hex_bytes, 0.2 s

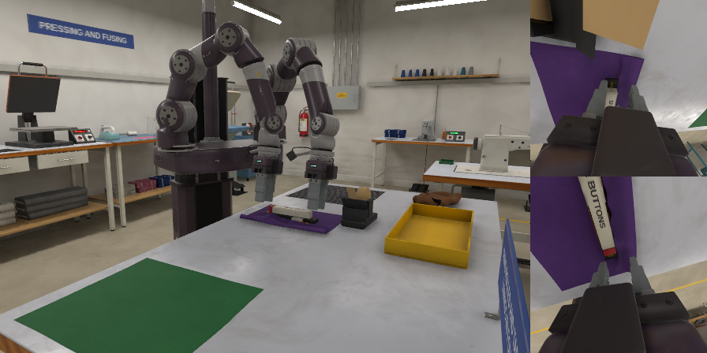R -3 270 1083, -10 98 -16, -51 -19 -84, 40. L 143 271 999, -10 98 -16, -51 -19 -84, 40. Base. Camera 1195, 0 19 98, 100 0 0

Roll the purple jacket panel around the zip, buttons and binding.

7777F38656E28018039FB87781F8616E17EE7FEA90800800800
